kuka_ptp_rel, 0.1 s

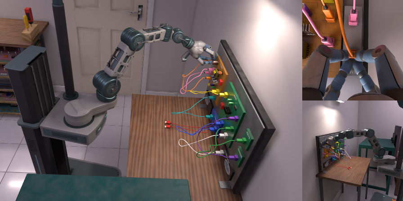R joints -46 -3 28 74 33 20 -39, 704 470 352, 84 19 -50, 17 79 59, 14, tips 0 -19 156, 17 0 155, 0 14 156, -13 0 156. Torso joints 580. Base. Camera 527 -919 1068, -9 78 -62, 98 18 9

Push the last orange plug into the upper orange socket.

PTP_REL {A1 -0.27, A2 -0.21, A3 -1.41, A4 2.00, A5 0.34, A6 -0.52, A7 0.44}
GRIP(12.0)
SET_thumb({thumb_x 0.0, thumb_y -8.1, thumb_z 3.5})
SET_index({index_x 12.1, index_y 0.0, index_z 6.6})
SET_base({forward 0.4, left 0.0, turn_left -0.06})
